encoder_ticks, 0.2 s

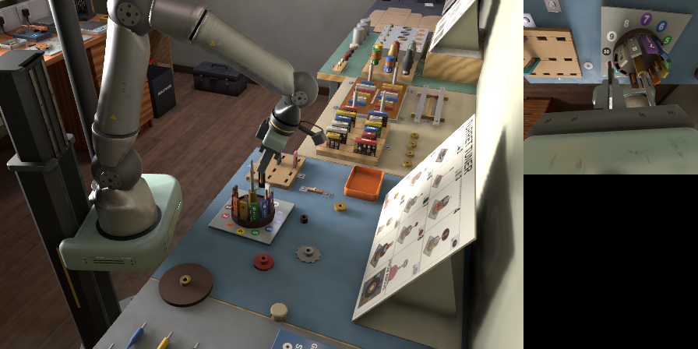R joints -2 10 0 113 5 78 12, 386 29 113, -36 8 -93, -21 -98 0, 5. Torso joints 370. Base. Camera 433 -862 703, -5 82 -57, 100 5 -1
2031,2167,2047,3335,2108,2932,2179,5,370,0,0,2048

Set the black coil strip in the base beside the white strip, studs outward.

2049,2165,2026,3353,2131,2913,2225,0,370,0,0,2048
